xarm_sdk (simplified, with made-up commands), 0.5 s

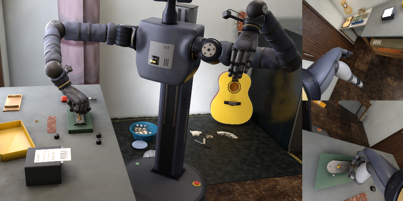R 470 -205 39, 0 -1 -100, -20 98 -1, 1, tips 18 34 106, 19 57 108, 6 43 64, -10 41 57, -21 40 52. L 374 410 346, 0 0 -100, -100 0 0, 96, tips 15 12 123, 21 -106 124, 4 -106 125, -13 -107 122, -28 -104 102. Camera 1607 669 740, -83 -39 -40, -45 89 6
right.set_servo_cartesian([469.9, -204.7, 38.5, -179.5, -0.3, -168.5])
right.set_gripper_position(6)
right.move_thumb(17.6, 34.2, 106.5)
right.move_index(19.2, 56.6, 108.4)
right.move_middle(6.3, 43.3, 64.0)
right.move_ring(-10.2, 41.0, 57.2)
right.move_little(-21.3, 40.0, 52.1)
left.set_servo_cartesian([374.2, 410.3, 345.9, 179.9, 0.0, -90.0])
left.set_gripper_position(850)
left.move_thumb(15.0, 12.0, 123.1)
left.move_index(21.1, -105.7, 124.2)
left.move_middle(4.0, -106.2, 125.3)
left.move_ring(-12.6, -106.9, 121.5)
left.move_little(-28.2, -104.4, 102.2)

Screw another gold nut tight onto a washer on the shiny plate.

right.set_servo_cartesian([469.8, -207.0, 37.5, -179.8, -0.2, -211.9])
right.set_gripper_position(0)
right.move_thumb(18.6, 41.0, 103.2)
right.move_index(20.1, 49.7, 105.0)
right.move_middle(6.3, 45.0, 62.4)
right.move_ring(-10.0, 42.6, 55.7)
right.move_little(-21.2, 40.9, 51.3)
left.set_servo_cartesian([374.3, 410.1, 345.7, 180.0, 0.0, -90.0])
